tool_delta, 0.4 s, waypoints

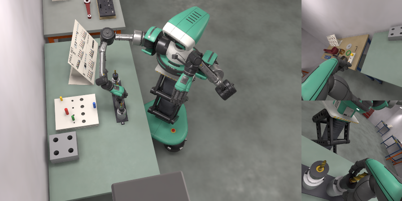R -91 1690 1065, 0 100 0, 100 0 3, 51, tips 15 14 125, 23 80 126, 6 79 125, -10 40 66, -22 39 60. L 245 1294 846, 0 100 0, 47 0 88, 96, tips 15 12 123, 21 -106 124, 4 -106 125, -13 -107 122, -28 -104 102. Base. Camera 1834, 7 85 52, 100 -8 0

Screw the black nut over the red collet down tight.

R500501500500501398499t500500500i500500500m500500500l500500500 L500500500 B500500500
